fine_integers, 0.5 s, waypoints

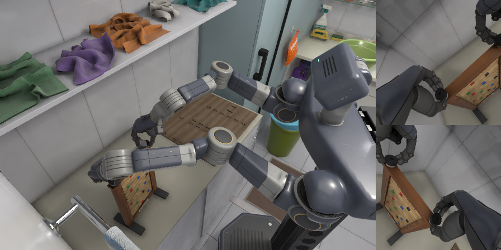R 622 -25 1140, 0 -1 -100, 100 1 0, 24, tips 15 27 124, 23 67 125, 6 66 125, -10 43 56, -22 42 51. L 690 155 1140, 0 -1 -100, -86 50 -1, 25, tips 15 -26 125, 23 -66 125, 6 -65 125, -10 -43 56, -22 -42 51. Base. Camera 377 571 1852, 9 -70 -70, -99 -14 0
62190,-2459,114043,22098,22252,-134,2438,1483,2669,12424,2316,6663,12543,578,6551,12488,-972,4273,5601,-2198,4206,5098,69038,15506,113958,15633,-27208,179,2489,1524,-2570,12455,2336,-6583,12498,554,-6537,12483,-1022,-4298,5592,-2207,-4212,5054,0,0,0

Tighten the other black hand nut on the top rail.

62179,-2726,114054,9586,29903,-39,3289,1472,2249,12414,2416,7063,12543,579,7110,12486,-972,4073,5901,-2198,4206,5398,69002,15254,113890,26329,-17124,-2,3313,1513,-2206,12443,2336,-7083,12498,554,-7037,12483,-1022,-4298,5892,-2107,-3912,5354,-4,8,1
